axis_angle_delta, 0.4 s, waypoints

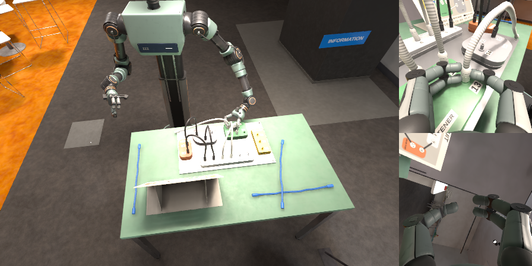R 533 -160 421, 90 44 -1, -17 36 92, 23, tips 0 -20 129, 12 19 131, -12 20 131. L 317 421 66, 68 -64 -36, -69 -72 -1, 10, tips 0 15 129, 12 -13 130, -12 -13 131. Base. Camera 1260 332 1188, -62 -7 -78, -6 100 -4

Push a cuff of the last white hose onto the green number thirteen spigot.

right position: -0.1 -0.1 0.0; rotation: 1.00 0.08 0.02 0.1; thumb: 0.0 0.0 0.0; index: 0.0 0.0 0.0; middle: 0.0 0.0 0.0
left position: 0.0 -0.1 0.1; rotation: -0.28 -0.90 -0.33 0.1; gripper: 1.7; thumb: 0.0 0.4 0.0; index: 0.0 -0.4 0.1; middle: 0.0 -0.4 0.0
base: 0.0 0.0 0.0
